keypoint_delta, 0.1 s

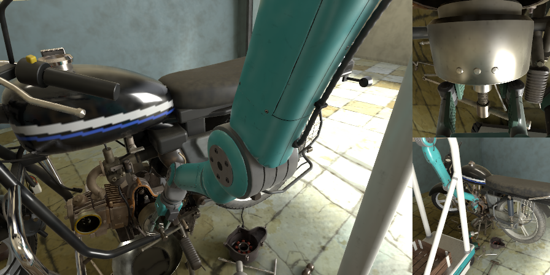R -197 660 583, -43 90 4, 81 37 46, 41. Camera 1039, -3 49 87, 100 5 0

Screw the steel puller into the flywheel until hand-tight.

R471492487553533528560500531
